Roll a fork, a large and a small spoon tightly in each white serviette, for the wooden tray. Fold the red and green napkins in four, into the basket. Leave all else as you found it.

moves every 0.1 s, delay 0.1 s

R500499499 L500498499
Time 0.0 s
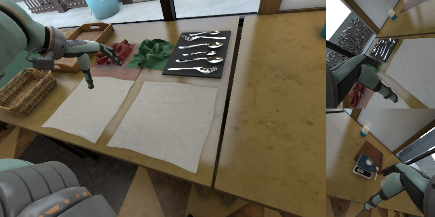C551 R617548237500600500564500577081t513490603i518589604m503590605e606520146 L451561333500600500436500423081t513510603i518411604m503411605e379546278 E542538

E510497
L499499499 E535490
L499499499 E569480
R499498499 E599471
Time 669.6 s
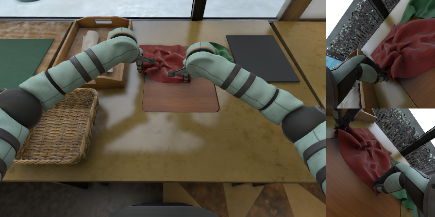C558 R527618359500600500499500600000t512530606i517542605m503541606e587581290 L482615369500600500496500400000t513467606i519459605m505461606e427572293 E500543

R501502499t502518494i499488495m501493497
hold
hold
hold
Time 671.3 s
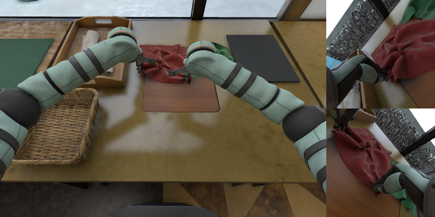C558 R528616358500600500499500600000t511530605i515540605m505540606e588580290 L482613367500600500496500400000t513467606i519459605m505461606e426572292 E500543

R502485498 L496489493
R503485497 L494488492500499500500
R504485497 L494486491
R504485497 L493486491500499500500
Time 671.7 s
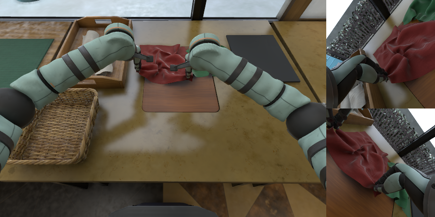C558 R529610358500600500499500600000t511530605i515540605m505540606e589578290 L480609365500600500498500400000t513467606i519459605m505461606e423570292 E500543

R504485497 L494486491500498500500
R504486497 L494486491
R504485497 L494485492
R504486497 L493487492500499500500
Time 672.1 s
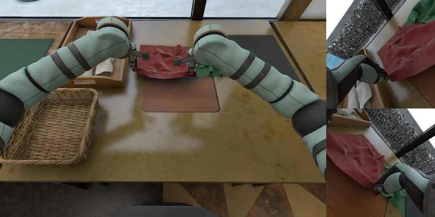C558 R531604357500600500499500600000t511530605i515540605m505540606e591576291 L477603361500600500499500400000t513467606i519459605m505461606e418568291 E500543

R502491498 L496491494
hold
hold
hold
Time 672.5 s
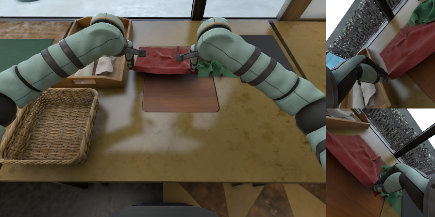C558 R532602357500600500499500600000t511530605i515540605m505540606e591575291 L476601360500600500500500400000t513467606i519459605m505461606e417568290 E500543

hold
hold
R501490499502500500500 L500490497501500500500
R502481498503500500500 L501482495502500500500
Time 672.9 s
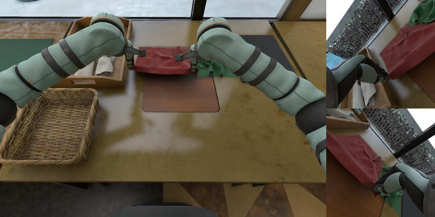C558 R532600357500600501499499600000t511530605i515540605m505540606e592574291 L476599359500600501500501400000t513467606i519459605m505461606e417567290 E500543

R502477498503500500500 L502479494503500500500
R502477498503500500500 L502479494
R502478498503501500500 L502478495502500500500
R501478498 L501479495503499500500
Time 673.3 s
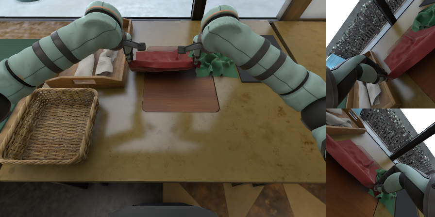C558 R533591357500600506500494600000t511530605i515540605m505540606e593571292 L477591358500600504500504400000t513467606i519459605m505461606e416563291 E500543

R501478498502500500500 L501479494503499500500
R502478498503500500500 L502478494503500500500
R503478496504500500500 L503479494503500500500
R503479494504500500500 L503479494504500500500
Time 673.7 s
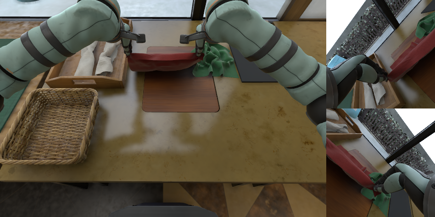C558 R533582356500599510500490599000t511530606i515540605m505540606e594567293 L478582356500600509501509400000t513467606i519459605m505461606e415560291 E500543

R503479494504500500500 L503478494504500500500
R504478494504500500500 L504479494504500500500
R504479494504500500500 L504479494504500500500
R503479494504500500500 L504479494504500500500
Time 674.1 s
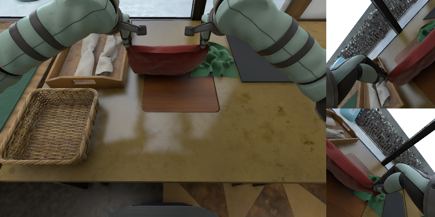C558 R535573354500599516500484599000t511530606i515540604m505540606e596563293 L479573354500599516501516401000t513467606i519459605m505461606e415556292 E500543

R504479494504500500500 L504479494504500500500
R504479494504500500500 L504479494504500500500
R503482495503500500500 L503482495503500500500
R503485495503500500500 L502485496503500500500
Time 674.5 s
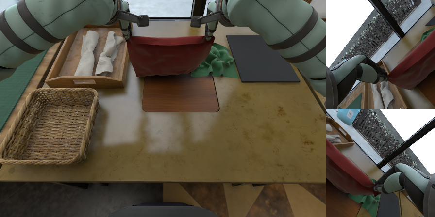C558 R536565353500598522500478598000t511530606i515540604m505540606e598560293 L481565352500598521501521402000t513467606i519459605m505461606e415552293 E500543

R502486496503500500500 L503486496504500500500
R502486496504500500500 L503486495504500500500
R503486495504500500500 L503485495503500500500
R503486495503500500500 L503485495503500500500
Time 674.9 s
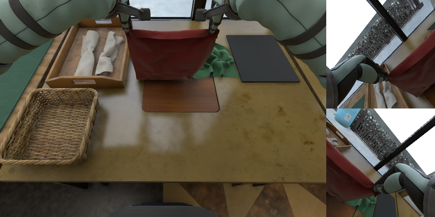C558 R538559351499596527500473596000t511530606i515540604m505540606e600558293 L482559351500597526501526403000t513467606i519459605m505461606e416549293 E500543

R503485495503500500500 L503486495504500500500
R502486496503500499500 L502487496503500500500
R501491497502500499500 L501491497502500500500
R500497498501500500500
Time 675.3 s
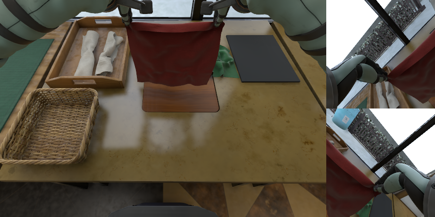C558 R539555350500595531499469595000t511530606i515540604m505540606e601555293 L483555350500595530501530405000t513467606i519459605m505461606e416547294 E500543

R500499499
hold
hold
hold
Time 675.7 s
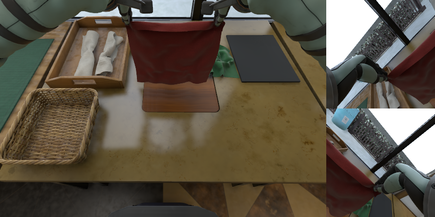C558 R539555350500595531500469595000t511530606i515540604m505540606e601556292 L483555350500595530501530405000t513467606i519459605m505461606e416547294 E500543

hold
hold
hold
hold
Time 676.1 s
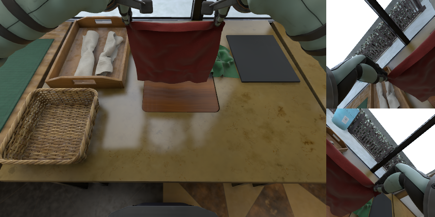C558 R539555350500595531500469595000t511530606i515540604m505540606e601556293 L483555350500595530501530405000t513467606i519459605m505461606e416547294 E500543

hold
hold
hold
hold
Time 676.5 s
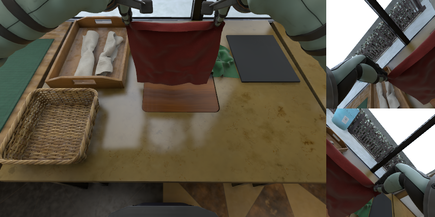C558 R539555350500595531500469595000t511530606i515540604m505540606e601556293 L483555350500595530501530405000t513467606i519459605m505461606e416547294 E500543

hold
hold
hold
hold
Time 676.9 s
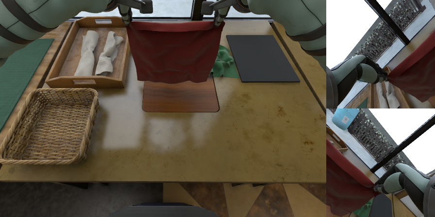C558 R539555350500595531500469595000t511530606i515540604m505540606e601556293 L483555350500595530501530405000t513467606i519459605m505461606e416547294 E500543

hold
hold
hold
hold
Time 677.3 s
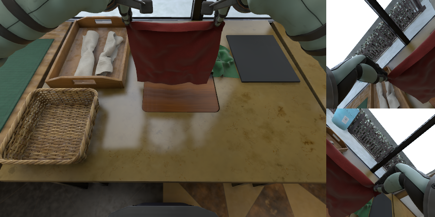C558 R539555350500595531500469595000t511530606i515540604m505540606e601556293 L483555350500595530501530405000t513467606i519459605m505461606e416547294 E500543

hold
hold
hold
hold
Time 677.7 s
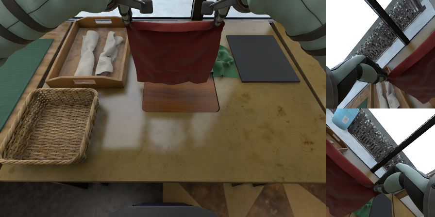C558 R539555350500595531500469595000t511530606i515540604m505540606e601556293 L483555350500595530501530405000t513467606i519459605m505461606e416547294 E500543

hold
hold
hold
hold
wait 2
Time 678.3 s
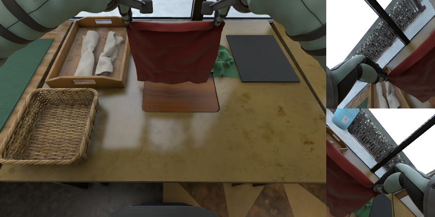C558 R539555350500595531500469595000t511530606i515540604m505540606e601556293 L483555350500595530501530405000t513467606i519459605m505461606e416547294 E500543

R500498497 L500499497
R500498490 L500499490
R500499482 L500499482
R500500478 L500499478
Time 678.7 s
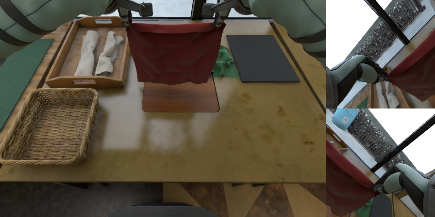C558 R539555347500595531500469595000t511530606i515540604m505540606e602555292 L483555346500595531501531405000t513467606i519459605m505461606e415547293 E500543

R499499477 L500499478
R499499478 L499499478
R499500479 L500500478
R500500478 L500500478
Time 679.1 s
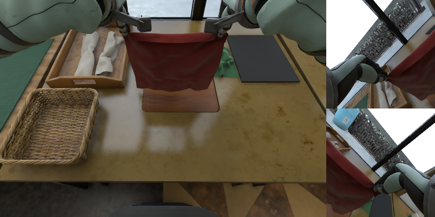C558 R539555338500595532500468595000t511530606i515540604m505540606e606553290 L483556337500595531501531405000t513467606i519459605m505461606e413544292 E500543

R500500478 L500499478
R500499478 L500499478
R500499478 L500500479
R499500478 L500500479
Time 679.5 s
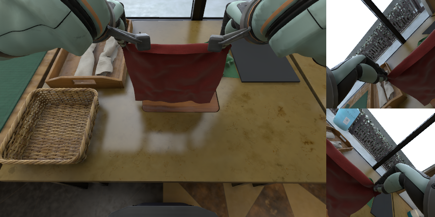C558 R539556328500595532500468595000t511530606i515540604m505540606e609549289 L483556328500595531501531405000t513467606i519459605m505461606e411540291 E500543

R499500479 L500500479
R500500482 L500500481
R500501484e501497499 L500501484
R499501486 L500501486
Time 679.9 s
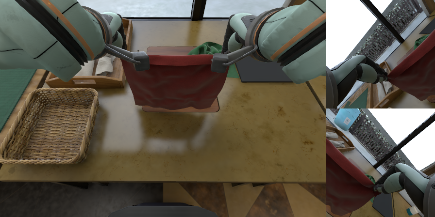C558 R539557321500595532500468595000t511530606i515540604m505540606e610545288 L483557320500595531501531405000t513467606i519459605m505461606e410535290 E500543

R499501488 L500502487
R499502493499500500500 L500502494
R500503500 L500503500499500500500
R500504503499500500500 L500504503498500500500
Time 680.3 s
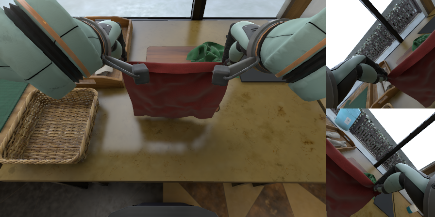C558 R539559318500595531500469595000t511530606i515540604m505540606e611544287 L483559318500595530501530405000t513467606i519459605m505461606e410535290 E500543

R500505504498500500500 L500505505
R499506507498500500500 L500506507498500500500
R499507511498500500500 L500508510498500500500
R500509512498500500500 L500509512498500500500e501522502
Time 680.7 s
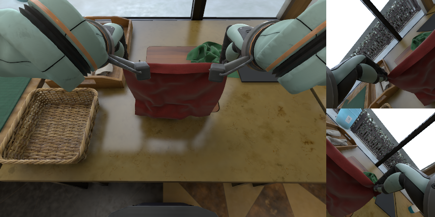C558 R539562322500596528500472596000t511530606i515540604m505540606e610548288 L483562321500596527501527404000t513467606i519459605m505461606e410539291 E500543

R500510512498500500500 L500509512498500500500
R500509512498500500500e495521501 L500509512498500500500
R500508512e495520500 L500509512498500500500
R500509512498500500500 L500509512498500500500
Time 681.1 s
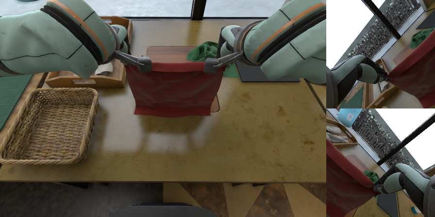C558 R539567327500597525500475597000t511530606i515540604m505540606e609556288 L483567327500597523501523403000t513467606i519459605m505461606e411546291 E500543

R499510512498500500500 L500510512498500500500
R499510513498500500500 L500511512498500500500
R500510513498500500500 L500510513498500500500
R500510512498500500500 L500510513498500500500
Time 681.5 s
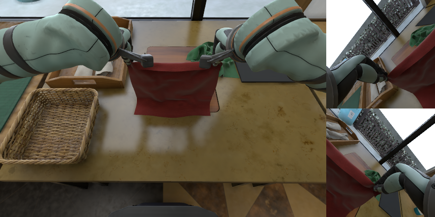C558 R539572334500598521500479598000t511530606i515540604m505540606e607561288 L483572333499598520501520402000t513467606i519459605m505461606e411552291 E500543

R500510512497500500500 L500510512498500499500
R500510512497500500500 L500510512498500499500
R499510512498500500500 L500510512498500500500
R500510513498500500500 L500510512497500500500
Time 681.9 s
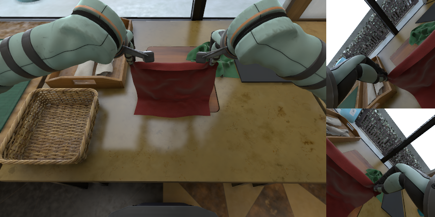C558 R539577340500599516500484599000t511530606i515540604m505540606e605565288 L483577339500599516501516401000t513467606i519459605m505461606e413556291 E500543

R500510513498500501500 L500510512497500500500
R500510512498500501500 L500510513
R500509511 L500510512499500500500
R500509511499500500500 L500509511498500500500
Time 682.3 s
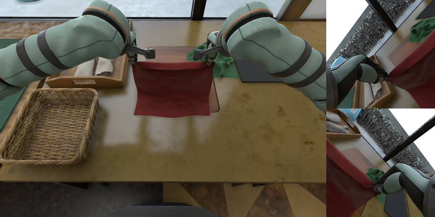C558 R539583345500599513500487599000t511530606i515540604m505540606e603568288 L483583345500599512501512401000t513467605i519459605m505461606e415559291 E500543

R500509512498500500500 L499509512
R500509512 L499509512499500500500
R499510511499500500500 L500510512499500500500
R500510511498500500500 L500510511498500500500
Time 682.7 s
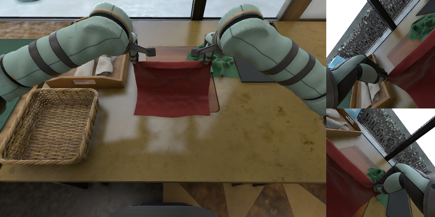C558 R539588351500599510500490599000t511530606i515540604m505540606e601570289 L483588351500600509501509400000t513467605i519459605m505461606e417562292 E500543

R500509512 L500509511
R500509512499500500500 L500509512499500500500
R500509510499500500500 L500509511499500500500
R500505506 L500505506
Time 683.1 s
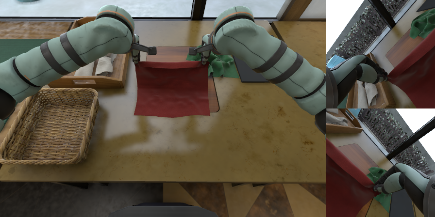C558 R539592357500600507500493600000t511530606i515540604m505540606e598571289 L483593356499600507501507400000t513467605i519459605m505461606e419564292 E500543

R500500501500500500500
hold
hold
hold
